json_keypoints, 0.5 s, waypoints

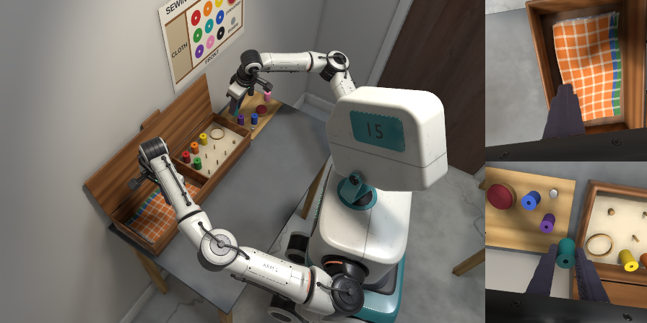R 539 -349 136, 25 -6 -97, 24 97 0, 28. L 591 95 131, 0 0 -100, 97 -24 0, 0. Base. Camera 200 529 1107, 19 -55 -81, -94 -34 1
{"right": {"points": [509.1, -341.3, 252.0, 533.3, -372.3, 136.1, 544.7, -325.7, 136.0]}, "left": {"points": [591.2, 94.6, 251.3, 600.7, 92.3, 131.3, 581.3, 97.0, 131.4]}, "base": [0.0, 0.0, 0.000]}

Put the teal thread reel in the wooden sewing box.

{"right": {"points": [549.6, -154.8, 240.3, 574.3, -184.2, 124.3, 585.0, -139.8, 124.4]}, "left": {"points": [591.2, 94.7, 251.4, 600.8, 92.3, 131.3, 581.3, 97.0, 131.4]}}
